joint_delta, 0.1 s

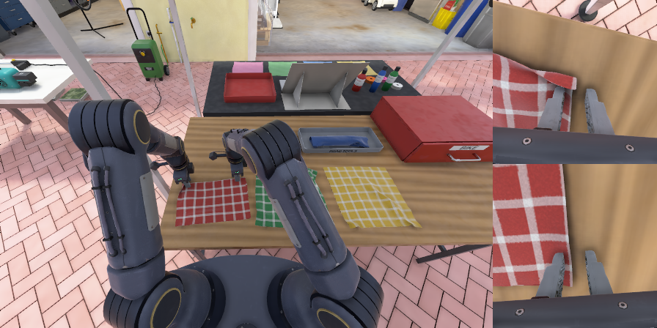R joints -44 66 -29 76 12 52 -78, 513 42 19, 0 0 -100, 99 15 0, 24. L joints -16 44 -32 99 3 38 89, 481 256 19, 0 0 -100, 99 15 0, 24. Torso joints 465. Base. Head 0 52. Camera 49 1 693, 62 0 -78, 0 -100 0

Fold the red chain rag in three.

R506504500481498514500503 L503501502483499515495503 B500500500
